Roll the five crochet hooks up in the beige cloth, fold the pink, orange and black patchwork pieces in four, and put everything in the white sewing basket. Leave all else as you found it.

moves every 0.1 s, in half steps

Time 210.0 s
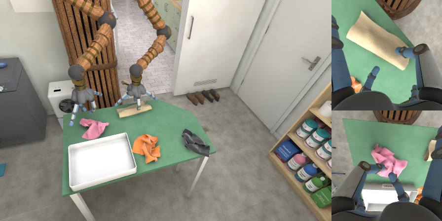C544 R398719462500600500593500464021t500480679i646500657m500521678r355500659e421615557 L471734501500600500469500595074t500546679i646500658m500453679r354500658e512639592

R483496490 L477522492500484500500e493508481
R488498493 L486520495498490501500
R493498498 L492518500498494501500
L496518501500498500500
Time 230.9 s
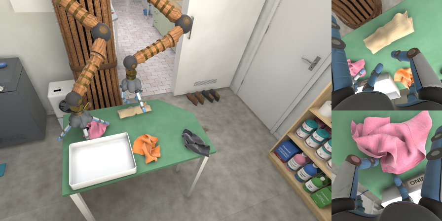C544 R396745438500600500551500414070t500456679i644500660m500545679r354500658e419619523 L465714487500600500577500563040t500530679i646500658m500470679r360500663e539605549

R503518503
R501514502
R499510502
R498506501
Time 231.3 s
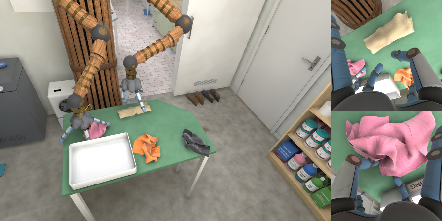C544 R397748438500600500551500414070t500456679i644500660m500545679r354500658e418620523 L465713487500600500577500563040t500530679i646500658m500470679r360500663e539605549

R498504501
R498502501
hold
R496500501
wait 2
Rt500504500i502500498m500496500
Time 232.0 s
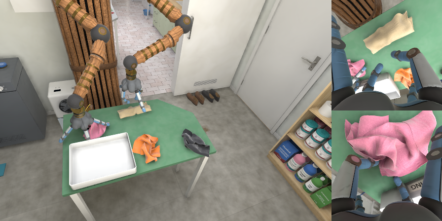C544 R397749438500600500551500414069t500456679i644500660m500545679r354500658e418621522 L465714487500600500577500563040t500530679i646500658m500470679r360500663e539605549

hold
Rt500505500m500496500
Rt500504500m500496500
Rt500504500m500496500
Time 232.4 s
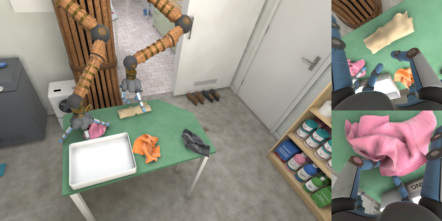C544 R397749438500600500551500414059t500461679i643500660m500540679r354500658e418621522 L465714487500600500577500563040t500530679i646500658m500470679r360500663e539605549

Rt500504500m500496500
Rt500504500m500496500
Rt500504500m500496500
Rt500504500m500496500
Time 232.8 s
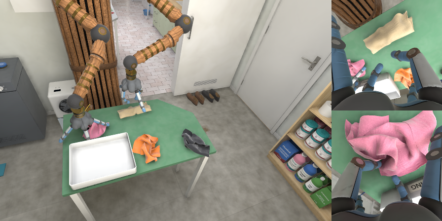C544 R397749438500600500551500414050t500466679i643500660m500536679r354500658e418621522 L465714487500600500577500563040t500530679i646500658m500470679r360500663e539605549

Rt500504500m500496500
Rt500504500m500496500
Rt500504500m500496500
Rt500504500m500496500
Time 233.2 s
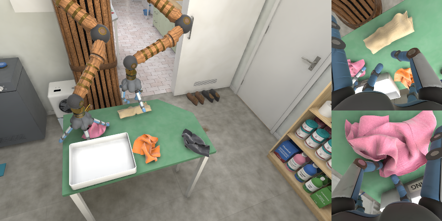C544 R397749438500600500551500414041t500471679i643500660m500531679r354500658e418621522 L465713487500600500577500563040t500530679i646500658m500470679r360500663e539605549

Rt500504500m500496500
Rt500504500m500496500
Rt500504500m500496500
Rt500504500m500496500
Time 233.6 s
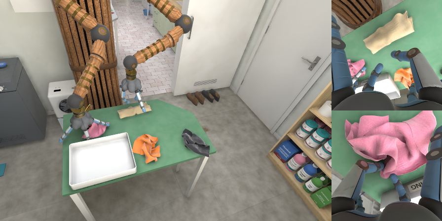C544 R397749438500600500551500414032t500475679i643500660m500527679r354500658e418621522 L465713487500600500577500563040t500530679i646500658m500470679r360500663e539605549

Rt500504500m500496500
Rt500504500m500496500
Rt500504500m500496500
Rt500504500m500496500
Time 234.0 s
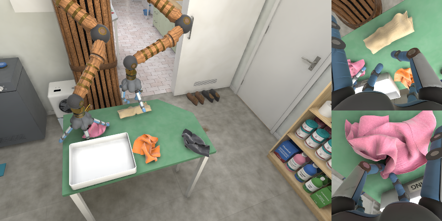C544 R397749438500600500551500414022t500481679i643500660m500522679r354500658e418621522 L465713487500600500577500563040t500530679i646500658m500470679r360500663e539605549

Rt500504500m500495500
Rt500504500m500495500
Rt500504500m500495500
Rt500504500m500495500
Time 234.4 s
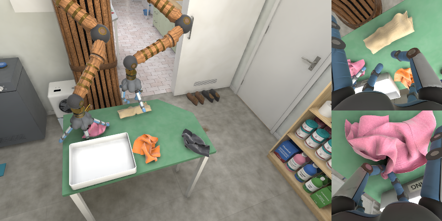C544 R397749438500600500551500414012t500486679i643500660m500517679r354500658e418621522 L465713487500600500577500563040t500530679i646500658m500470679r360500663e539605549

Rt500504500m500495500
Rt500505500m500495500
Rt500505500m500494500
Rt500506499m500494499
